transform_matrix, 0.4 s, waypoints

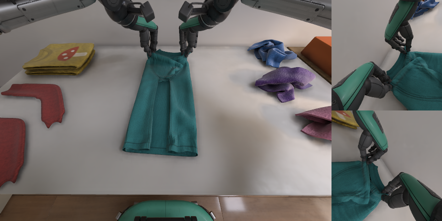R 698 -78 847, 10 -1 -100, 87 48 8, 0, tips 17 39 125, 22 53 126, 5 52 126, -13 47 122, -28 48 109. L 702 58 847, 10 -1 -99, -82 57 -9, 0, tips 16 -39 124, 23 -52 126, 6 -49 127, -12 -47 122, -28 -49 109. Base. Head 0 32. Camera 247 0 1083, 59 0 -81, 0 -100 0
right matrix: -0.480 0.872 0.098 0.698 0.875 0.484 -0.010 -0.078 -0.056 0.081 -0.995 0.847; gripper: 0.000; thumb: 0.017 0.039 0.125; index: 0.022 0.053 0.126; middle: 0.005 0.052 0.126; ring: -0.013 0.047 0.122; little: -0.028 0.048 0.109
left matrix: -0.566 -0.819 0.099 0.702 -0.823 0.567 -0.013 0.058 -0.046 -0.089 -0.995 0.847; gripper: 0.000; thumb: 0.016 -0.039 0.124; index: 0.023 -0.052 0.126; middle: 0.006 -0.049 0.127; ring: -0.012 -0.047 0.122; little: -0.028 -0.049 0.109
base: 0.000 0.000 0.000
head: -0.001 0.559

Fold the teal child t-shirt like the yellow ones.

right matrix: -0.481 0.870 0.103 0.668 0.875 0.485 -0.010 -0.078 -0.059 0.085 -0.995 0.862; thumb: 0.020 0.074 0.106; index: 0.019 0.031 0.116; middle: 0.005 0.041 0.121
left matrix: -0.565 -0.818 0.104 0.672 -0.823 0.567 -0.014 0.058 -0.048 -0.093 -0.995 0.862; thumb: 0.020 -0.073 0.107; index: 0.019 -0.031 0.116; middle: 0.005 -0.037 0.120; little: -0.027 -0.049 0.109
head: 0.007 0.558
